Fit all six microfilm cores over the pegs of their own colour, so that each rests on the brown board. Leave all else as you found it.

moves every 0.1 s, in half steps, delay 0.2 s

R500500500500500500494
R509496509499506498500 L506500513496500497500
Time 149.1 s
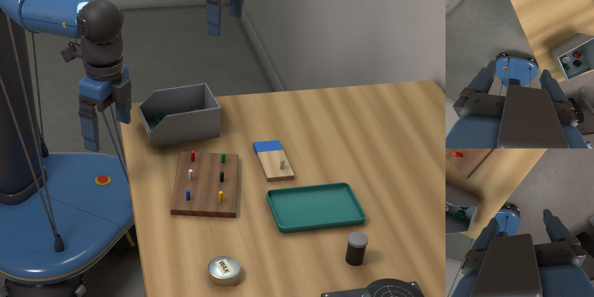C537 R453706534500600500454500411094e399661592 L508689618500600500454500411094e458654676

R524490524498514496484 L514498531495500494500
R538484539499522494500 L520498542495500494500
R550480550498528492486 L521500541
R553482552498532492500 L514500529497500499500
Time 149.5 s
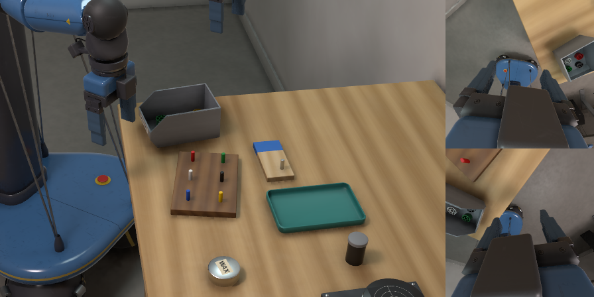C537 R458705539503600499446501416078e400661594 L510689623503600497454499411094e456656680

R555486551498532490491 L505500511
R555490551499532489500
R553496552502532490490
R553500552502532490500
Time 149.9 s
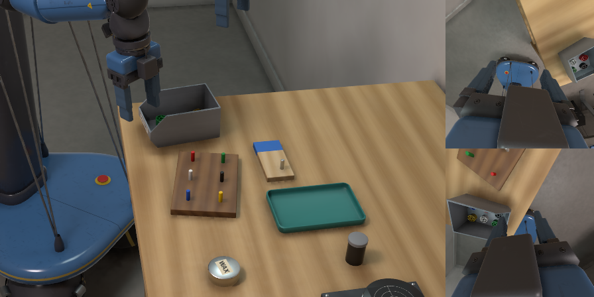C537 R470701551509600496427504432058e401662598 L512689627504600496454498411094e456657682

R556502553501532488490
R556502553501532488500
R553504552502530490495
R545504545502526490500
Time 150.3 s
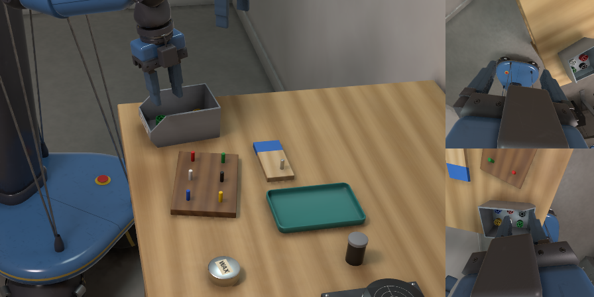C537 R482702563515599494413511452038e403662602 L512689627504600496454498411094e456657682

R537502536502522490500
R521502521502514495500
R509500509
hold
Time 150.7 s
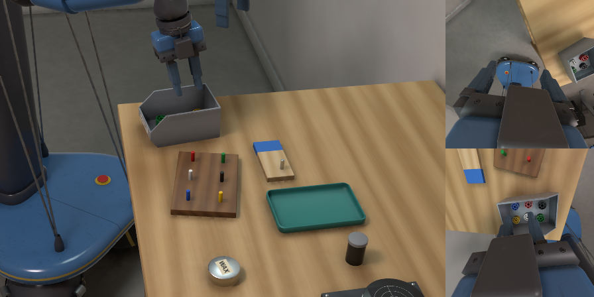C537 R490703571520598492407516467033e406661604 L512689627504600496454498411094e456657682

hold
hold
L500502500
R499498498e500510500 L500508500e500510500
Re504518498 L498518501e500520500
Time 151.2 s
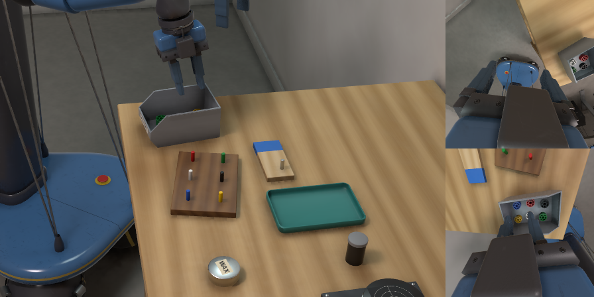C537 R491703571520598492407516467033e406661604 L512690627504600496454498411094e456657682

R500498500e505526497 L500526500e500528500
Re507530497 L500530500e500532500
Re507532497 L500532500e500536500
Re509532496 L500534500e500536500
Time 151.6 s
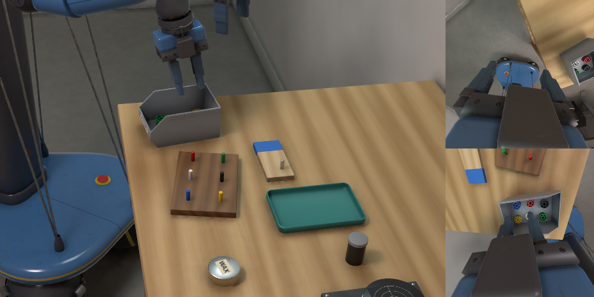C537 R490702571520598492407516467033e407666603 L512695627504600496454498411094e456663682

Re509530496 L500532500e500534500
R498500501e507526497 L500528500e500530500
Re505520497 L500522500e500522500
L498514501e500516500
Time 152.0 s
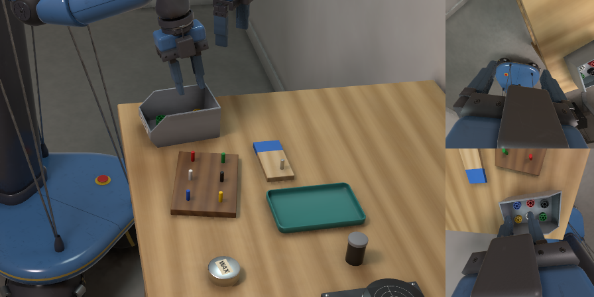C537 R490702571520598492407516467033e409673602 L512702627504600496454498411094e456670682

R500500500 L498506501
hold
L500500500
hold
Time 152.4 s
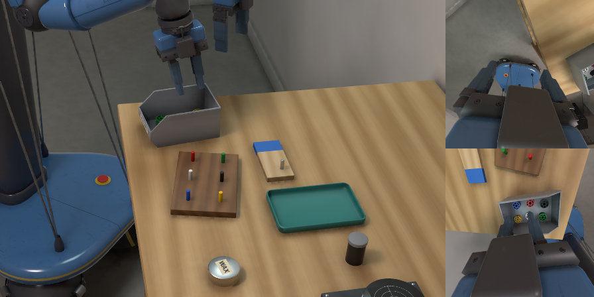C537 R490702571520598492407516467033e410675602 L512704627504600496454498411094e456672682

hold
R476508491500504509494
R452520483499510516500
R440536480499512521500
R440552480499512522500
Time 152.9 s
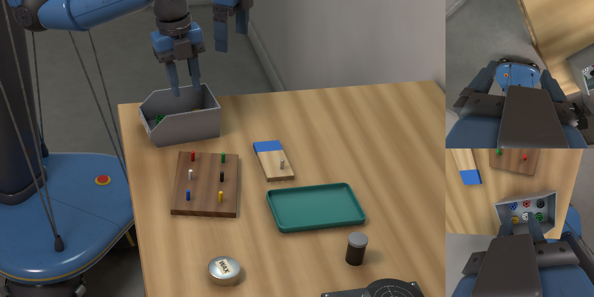C537 R485705569514599491405510471033e408675602 L512704627504600496454498411094e456672682

R461572487498508514500
R488584497
R498570501
R500546500500500500500
